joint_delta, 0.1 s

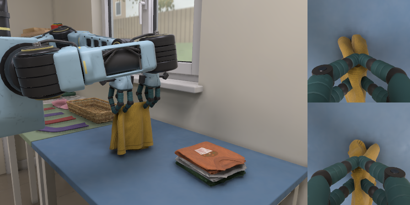R joints 99 22 -94 75 -76 83 -34, 544 -50 181, 1 17 -99, -6 -98 -17, 0, tips 18 -5 131, 19 5 132, -19 9 130, -19 -10 130. L joints 109 2 -100 86 -72 92 168, 410 -41 181, 1 17 -99, 6 98 17, 0, tips 19 5 131, 19 -4 132, -19 -11 130, -19 8 130. Torso joints 638. Base. Camera -124 -758 392, 69 69 -21, 71 -70 1

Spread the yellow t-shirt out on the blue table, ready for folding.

R499479487486490509505500t500523486i500465474m500471481r500530481 L489525499530489469506500t500477486i500534475m500529482r500471482 B500500500
